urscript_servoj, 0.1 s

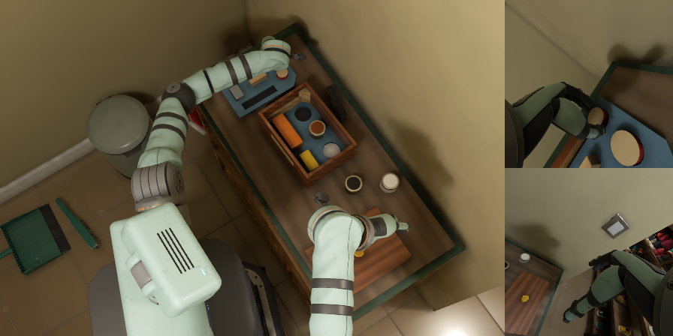R joints 140 46 -90 91 -110 97 -135, 476 -1 470, 0 0 -100, 100 0 0, 81, tips 13 -10 103, 18 89 104, 3 90 105. L joints 17 64 -4 73 59 -104 119, 413 671 46, -1 0 -100, 5 -100 0, 38, tips 13 -14 105, 18 -64 105, 3 -65 106. Torso joints 253. Base. Camera 273 -203 1615, 0 33 -95, 97 -24 -8
servoj([2.4381, 0.8001, -1.5747, 1.5879, -1.9164, 1.6963, -2.3593]) # right
rq_move(0) # right
set_thumb([0.013, -0.010, 0.103]) # right
set_index([0.018, 0.089, 0.104]) # right
set_middle([0.003, 0.090, 0.105]) # right
servoj([0.3036, 1.1171, -0.0673, 1.2747, 1.0379, -1.8236, 2.0684]) # left
rq_move(133) # left
set_thumb([0.013, -0.014, 0.105]) # left
set_index([0.018, -0.064, 0.105]) # left
set_middle([0.003, -0.065, 0.106]) # left
set_torso([0.253])
set_base([0.000, 0.000, 0.0000])

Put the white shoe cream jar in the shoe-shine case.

servoj([2.4381, 0.8014, -1.5745, 1.5893, -1.9164, 1.6961, -2.3588]) # right
servoj([0.3031, 1.1601, -0.0123, 1.3559, 1.1295, -1.9499, 2.0958]) # left
rq_move(97) # left
set_thumb([0.013, -0.006, 0.105]) # left
set_index([0.018, -0.072, 0.105]) # left
set_middle([0.003, -0.073, 0.106]) # left
